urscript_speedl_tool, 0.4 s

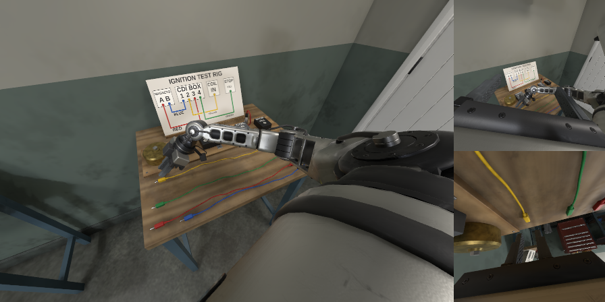R -236 442 342, -68 69 -25, 35 0 -94, 24. L -224 -43 42, 21 18 96, 96 17 -24, 110. Base. Head -40 45. Camera 503, 0 71 71, 100 0 0

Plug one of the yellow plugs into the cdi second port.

speedl(in_tool([0.036, -0.004, 0.061, -0.11, 0.02, -0.10]), a=5) # right
rq_move(200) # right
speedl(in_tool([0.000, 0.000, 0.000, 0.00, 0.00, 0.00]), a=5) # left
rq_move(0) # left
set_base([0.000, 0.000, 0.000])
set_head([0.00, 0.00])
